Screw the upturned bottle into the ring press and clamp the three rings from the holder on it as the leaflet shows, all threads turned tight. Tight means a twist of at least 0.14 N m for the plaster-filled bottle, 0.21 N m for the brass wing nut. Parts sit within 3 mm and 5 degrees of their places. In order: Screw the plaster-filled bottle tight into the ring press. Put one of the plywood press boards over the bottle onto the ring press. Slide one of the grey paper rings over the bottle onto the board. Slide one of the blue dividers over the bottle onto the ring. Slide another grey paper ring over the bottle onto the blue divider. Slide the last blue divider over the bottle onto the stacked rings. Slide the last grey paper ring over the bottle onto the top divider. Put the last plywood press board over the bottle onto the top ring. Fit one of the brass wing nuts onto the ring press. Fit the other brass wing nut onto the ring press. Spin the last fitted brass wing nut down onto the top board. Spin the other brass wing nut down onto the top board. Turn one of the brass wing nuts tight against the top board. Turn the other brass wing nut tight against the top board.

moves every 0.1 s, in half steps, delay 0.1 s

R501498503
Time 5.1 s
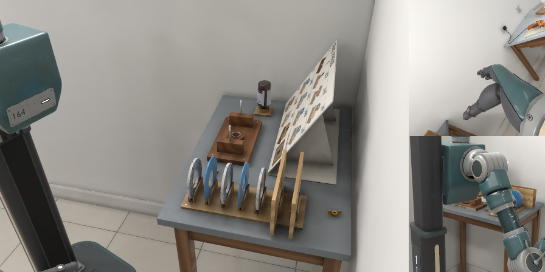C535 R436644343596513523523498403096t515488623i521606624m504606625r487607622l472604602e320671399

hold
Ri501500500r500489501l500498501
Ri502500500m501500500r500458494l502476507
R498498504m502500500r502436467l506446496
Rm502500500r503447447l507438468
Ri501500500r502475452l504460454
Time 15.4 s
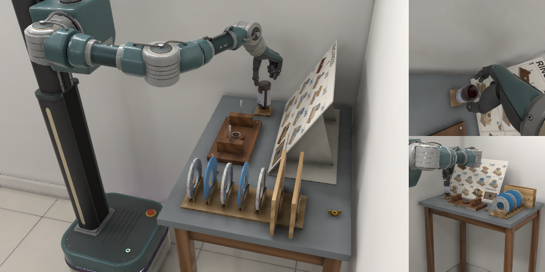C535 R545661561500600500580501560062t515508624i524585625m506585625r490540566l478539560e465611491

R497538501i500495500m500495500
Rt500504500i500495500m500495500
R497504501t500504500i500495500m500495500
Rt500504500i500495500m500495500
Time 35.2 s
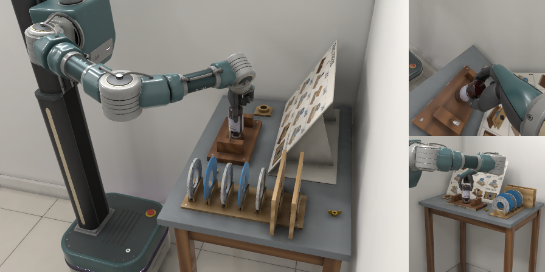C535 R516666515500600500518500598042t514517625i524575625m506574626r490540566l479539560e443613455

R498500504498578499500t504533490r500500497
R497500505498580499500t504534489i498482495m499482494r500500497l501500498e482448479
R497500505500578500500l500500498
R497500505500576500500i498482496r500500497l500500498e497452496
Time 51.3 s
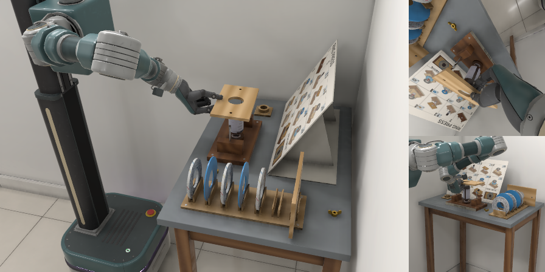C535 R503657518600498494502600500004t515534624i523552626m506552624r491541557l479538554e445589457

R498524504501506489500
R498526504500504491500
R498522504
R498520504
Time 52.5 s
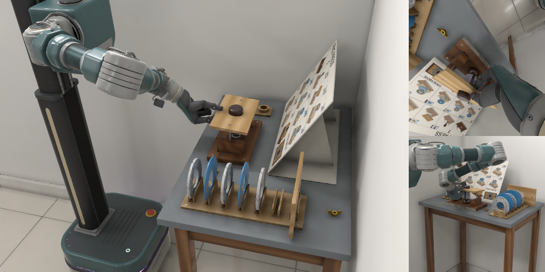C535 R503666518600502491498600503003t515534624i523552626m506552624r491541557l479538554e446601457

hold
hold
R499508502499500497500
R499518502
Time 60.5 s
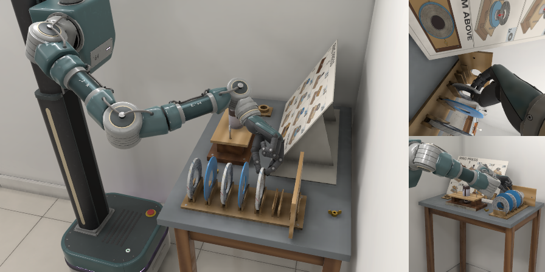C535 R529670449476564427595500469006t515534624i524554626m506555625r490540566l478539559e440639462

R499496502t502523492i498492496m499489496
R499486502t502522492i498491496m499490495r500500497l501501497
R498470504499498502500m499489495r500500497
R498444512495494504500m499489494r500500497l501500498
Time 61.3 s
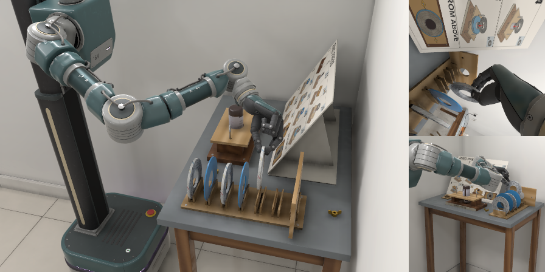C535 R529654454481554418598507482002t515537624i523554625m506554625r490540560l479540554e441632460

R474460590456444540500
R464486599454440546500
R459498600453438548500t502520492r500501499l500501498
R454504598451436547500
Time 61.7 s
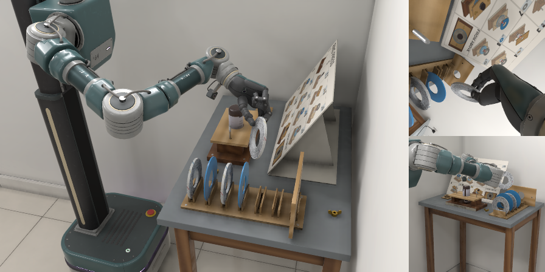C535 R525646471506525403592535515002t515537624i523554625m506554625r490541557l478541553e442628459

R452504592452436545500e501472489
R450506587452438545500m499489494r499501499
R450506582453438548500
R449512577453438548500
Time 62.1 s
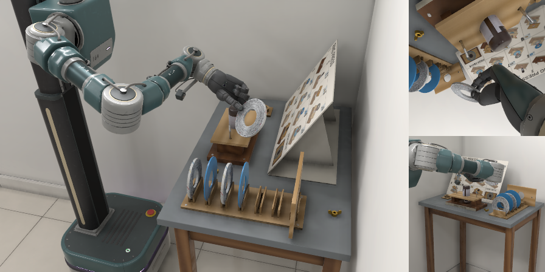C535 R517646490544501410564569532002t515537624i523554625m506554625r490542556l478542551e442623457

R449514573453436548500
R451516569452436545500
R456514567452438545500
R462514564456444542500
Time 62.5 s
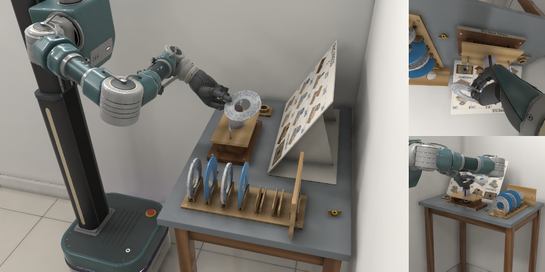C535 R509649505579496439524594525002t515537624i523554625m506554625r490542556l478542551e443617456

R470514559463450537500
R480518548472462528500
R488522536482476518500
R495520522491488509500
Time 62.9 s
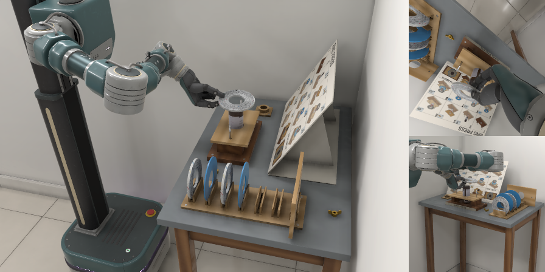C535 R504653517594506467496600504002t515537624i523554625m506554625r490542556l478542551e446611458

R498516512
R499508506
hold
hold
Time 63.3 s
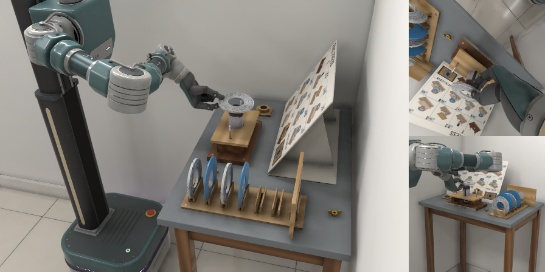C535 R504656519595507470493600502002t515537624i523554625m506554625r490542556l478542551e448612460

hold
R498506504496500503500
R495512504494500503500
R495520504494500503500t501520492m499488493r500501499
R497526505
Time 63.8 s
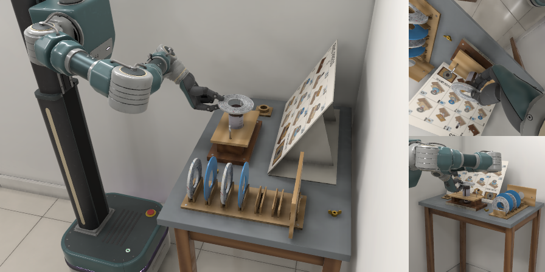C535 R504658519595508469492600499002t515537624i523554625m506554625r490542556l478542551e449612461

R498528504
R499524502e501506503
R502516501
R504512502
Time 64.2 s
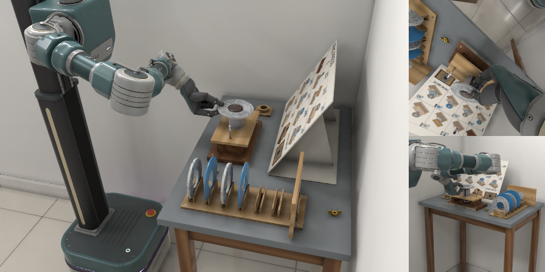C535 R504663519595508469491600499002t515537624i523554625m507553625r490543556l478542551e449615462

R502516501
R499522502
R499528502
R499526502
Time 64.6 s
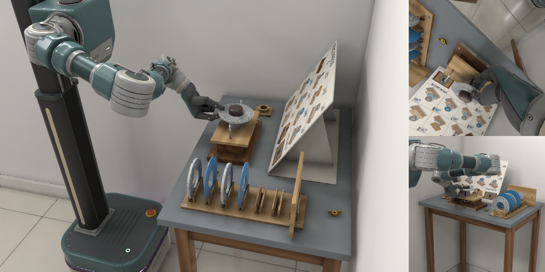C535 R504667519595508469491600499002t515537624i523554625m507553625r490543556l478542551e449616462

R499516502
hold
hold
Rt500515495i499493497m499491495
Rt500505498i500498499m500497498
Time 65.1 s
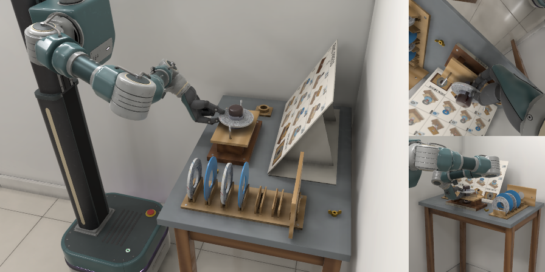C535 R504669519595508469491600499002t515537624i523554625m507553625r490543556l478542551e449618463

Rt500499500i500501500m500501500
Rt500499500i500501500m500501500
Rt500499500i500502500m500502500
Rt500498500i500503500m500503500
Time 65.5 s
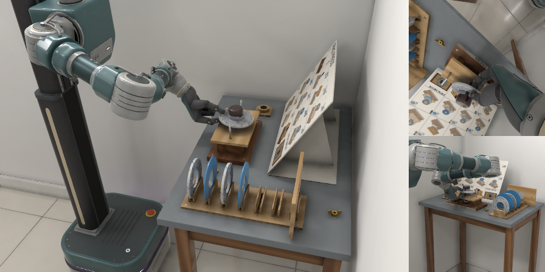C535 R504669519595508469491600499005t515535624i524555625m507555625r490543556l478542551e449618463

Rt500495500i500506500m500508500r500499501l500499501
Rt500490499i500511500m500515500r500499502
Rt500492500m500518501r500500505l501498505
Rt500495500m499517501r500499504l501499504
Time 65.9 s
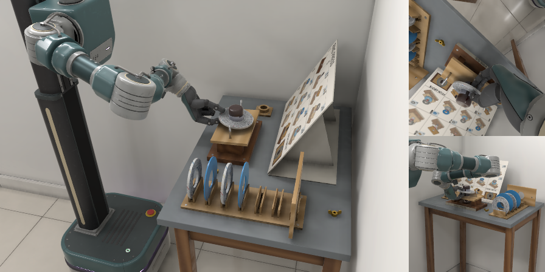C535 R504669519595508469491600499014t515530624i524561625m507558623r490542557l478541551e449618463

Rm499517502r500499507l501498504
Rm499517503l501498503
R498508504m499518504r500499505l501499503
R495510504t500501500m500519505r500500502
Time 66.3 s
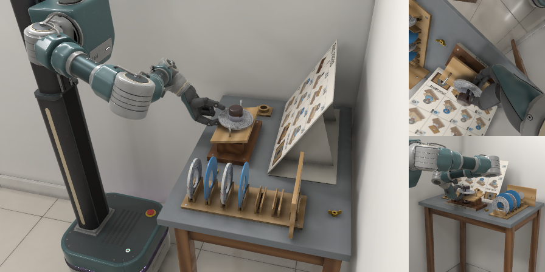C535 R504668519595508469491600499025t515525624i524568625m506562621r490541564l479539556e449617462

R490512506m500520505
R487514507m500521505l500501501
R486514506m500521505
R487514504m500521505
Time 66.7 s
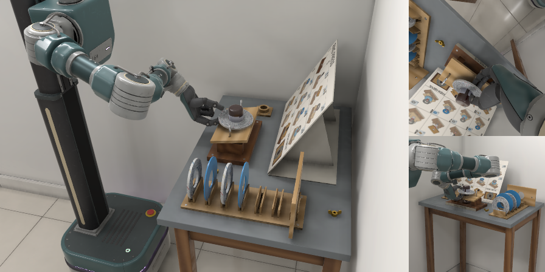C535 R502669520595508470491600499027t515526624i524568625m506568624r490541566l479539559e449619463

R489510503l500500501
R488510505
R488508505m501514503
R486502506498502499500m501513503
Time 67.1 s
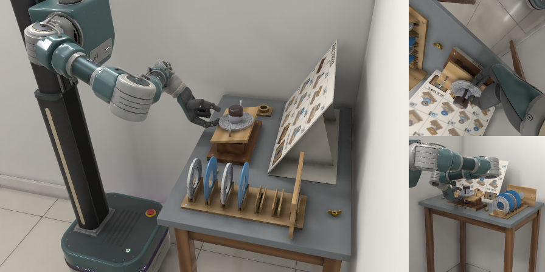C535 R500670520595508469491600499028t515526624i524568625m506571626r490541566l479539560e449620463

R482490504502506496500m501511503
R479472501510516489500m501502501
R474456493521526482500m500488498
R474446484532542469500m500486497
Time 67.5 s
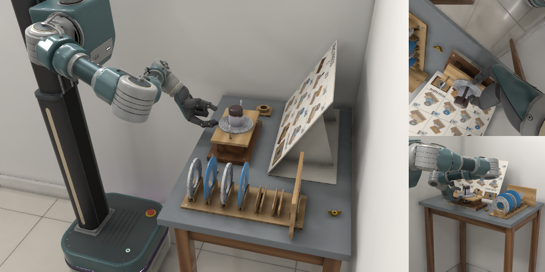C535 R497668521594506465494600502034t515526624i524568625m507583629r490541566l479539560e449621464

R482438475541554460500
R492442464546562454500m500495498
R505448455547564452500
R523462442547566452500
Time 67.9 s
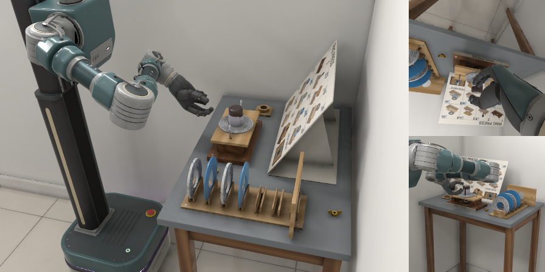C535 R493657514577498436523594525027t515526624i524568625m507569626r490541566l479539560e447626463

R538470432549566453500
R551480423550566452500
R557484417548566451500e479514484
R560488414547566452500
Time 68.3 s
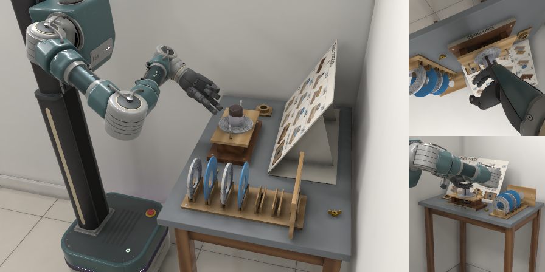C535 R498651500540505409565569532027t515526624i524568625m507568625r490541566l479539560e442631460

R561486412547564452500
R559490413547562452500
R557494412547562452500
R553510419544558458500
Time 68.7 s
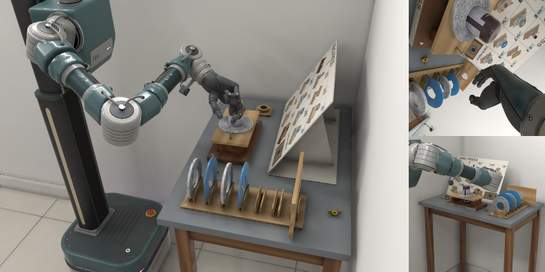C535 R509649481502529404593534512027t515526624i524568625m507568625r490541566l479539560e439634459

R549524427540552462500
R542538436533542467500
R535544446526534471500
R524538463518524478500
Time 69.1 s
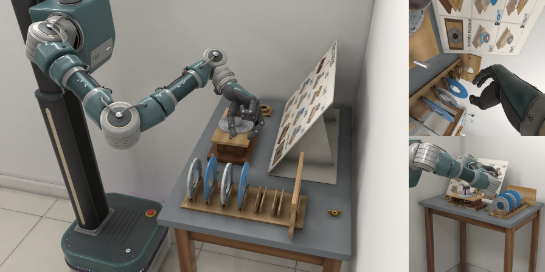C535 R517655466480557420598508481027t515526624i524568625m507568625r490541566l479539560e439638461

R515524481512516486500
R508510493
hold
hold
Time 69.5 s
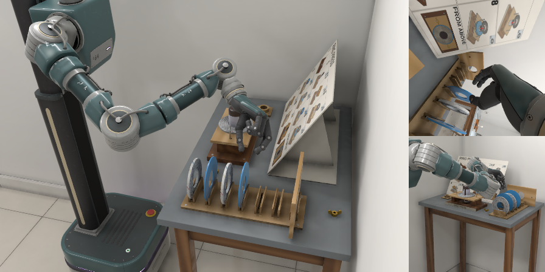C535 R521661460477567429595500469027t515526624i524568625m507568625r490541566l479539560e438641462

hold
R496504495t500504500i500496500m500495500
R493512487e490498488
R490522477t500504500i500496500
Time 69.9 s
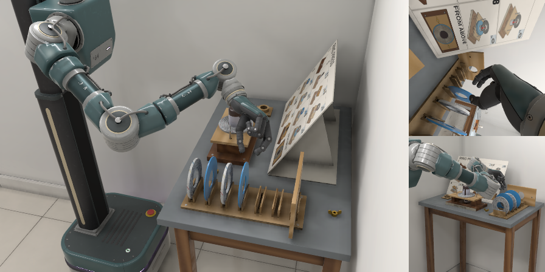C535 R521661459477567429595500469023t515528624i524566625m507566625r490541566l479539560e438641462

R488528471t500504500i500496500m500495500
R490528472t500504500i500496500m500495500
R492518480t500504500i500496500
R496508491t500504500i500496500m500495500
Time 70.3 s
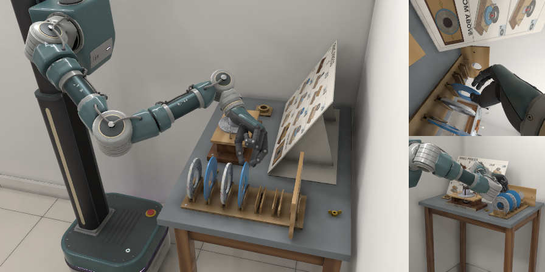C535 R519667454477567429595500469013t515533624i524561625m507560625r490541566l479539560e434642459

Rt500504500i500496500m500495500
Rt500504500i500495500m500495500
Rt500504500i500495500m500495500
Rt500504500i500495500m500496500
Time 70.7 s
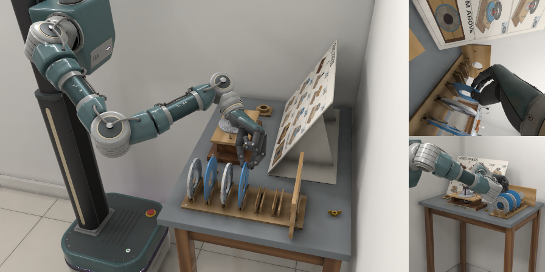C535 R518668453477567429595500469003t515537624i524556625m507554625r490541566l479539560e433643458

Rt500501500i500495500m500499500
Rt500508497i499497499m499497498l500500499
Rt501516494i498495497m499493496r500500497l501500497
Rt502522491i497493496m499490495
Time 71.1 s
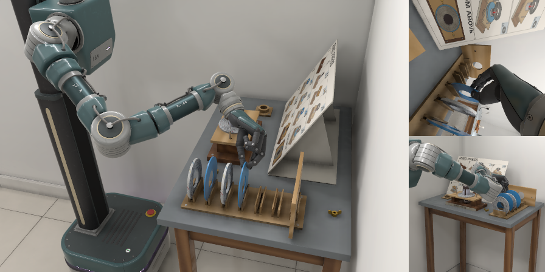C535 R518668453477567429595500469000t515538624i524553626m506553625r490541566l478539559e433643458

R499496502i498492496r500500497
R499486502i498491497m499489495r500500497l501501497
R498468504500498500500i498491496m499489494
R497444514495492504500r500500497
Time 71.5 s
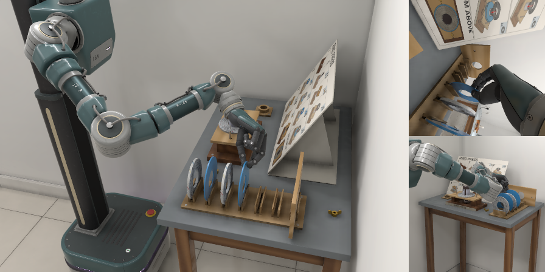C535 R518666453477567429595500469000t515540624i523553625m506552625r490540562l479539556e433642458

R497426528487482511500r500500497l500500498
R495420549476468521500
R492426568466456532500m498490495r500501497l500500498
R486448583457448539500e522462498
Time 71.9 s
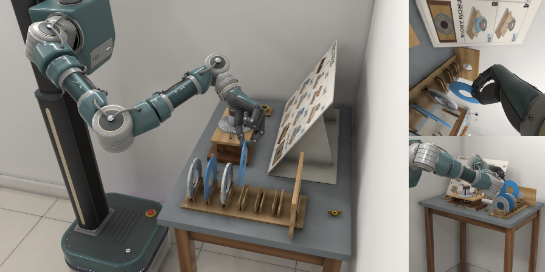C535 R518650461485553416599510489000t515540624i522553625m507552625r490541558l479540553e436635457

R480470591454442541500
R473492596453438543500r499501499l500501499
R468502596452438545500
R466506591452438545500
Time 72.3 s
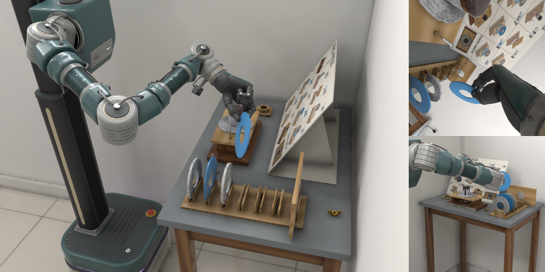C535 R515646476508526404592536517000t515540624i522553625m506552625r490542557l479540552e439631457

R465506585452438545500r500501499l500501499
R463506580452438545500
R463508575452438545500e510466494
R464512569453436543500
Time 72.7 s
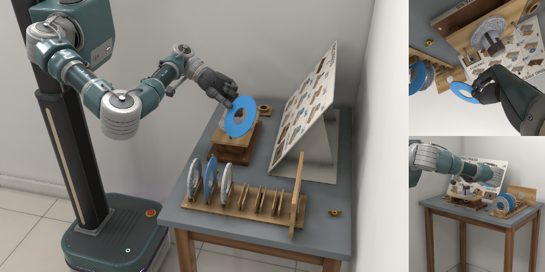C535 R510646493545502411563570533000t515540624i522553625m506552625r490542556l478542551e441627457

R464514565453438543500
R466516561452438545500
R471514559452438545500
R477514553456442540500
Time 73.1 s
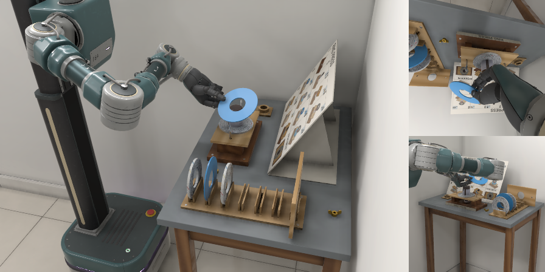C535 R505649507579497439523594525000t515540624i522553625m506552625r490543556l478542551e443620456

R481516549461450536500
R488520541473464526500
R493522535482476518500
R497520523491488509500
